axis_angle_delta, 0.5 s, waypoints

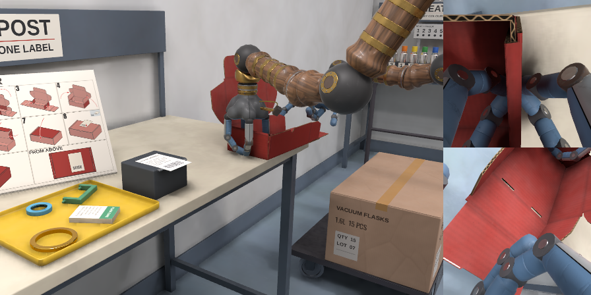R 623 -242 909, 6 85 -53, 100 -8 -1, 190, tips 0 -107 179, -25 0 112, 0 102 179, 17 0 147. L 660 104 861, 0 0 -100, -64 77 0, 8, tips 0 14 172, 15 -3 170, 4 -14 170, -11 3 172. Base. Camera -36 1197 1264, 56 -78 -29, -81 -59 0

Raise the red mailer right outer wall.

right position: 0.4 2.8 0.0; gripper: 18.9; thumb: 0.0 0.0 0.0; index: 0.0 0.0 0.1; middle: 0.0 0.0 0.0; ring: 0.4 0.0 -0.5
left position: -0.2 -0.1 -0.8; rotation: -0.43 0.29 0.86 0.4; gripper: 0.0; thumb: 0.0 -1.3 -0.8; index: -1.8 0.3 -1.1; middle: -0.4 1.8 -1.1; ring: 2.2 -0.3 -1.6
base: 0.0 0.0 0.0
